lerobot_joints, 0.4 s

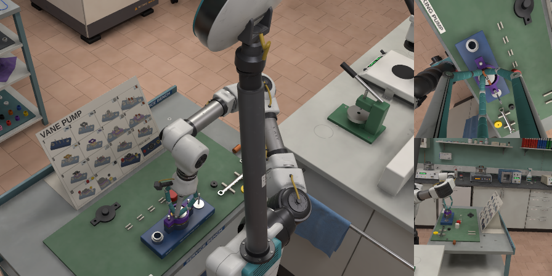R joints 125 36 -86 128 -71 88 -32, 359 -32 112, 12 8 -99, 57 -82 0, 5, tips 0 -8 199, 9 6 200, -7 2 198. Torso joints 209. Camera -281 596 1375, 45 -53 -72, -73 -68 5
{"j1.pos": 124.6, "j2.pos": 36.2, "j3.pos": -85.9, "j4.pos": 127.8, "j5.pos": -70.6, "j6.pos": 88.4, "j7.pos": -31.8, "grip.pos": 3, "thumb_x.pos": 0.0, "thumb_y.pos": -8.2, "thumb_z.pos": 198.6, "index_x.pos": 9.2, "index_y.pos": 5.8, "index_z.pos": 199.7, "middle_x.pos": -7.0, "middle_y.pos": 2.4, "middle_z.pos": 198.4, "t1.pos": 209.4}

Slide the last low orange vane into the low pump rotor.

{"j1.pos": 124.4, "j2.pos": 36.0, "j3.pos": -86.1, "j4.pos": 127.9, "j5.pos": -70.9, "j6.pos": 88.2, "j7.pos": -31.6, "grip.pos": 0, "thumb_x.pos": 0.0, "thumb_y.pos": -7.0, "thumb_z.pos": 197.9, "index_x.pos": 7.5, "index_y.pos": 4.2, "index_z.pos": 198.7, "middle_x.pos": -5.3, "middle_y.pos": 2.0, "middle_z.pos": 197.6, "t1.pos": 209.4}
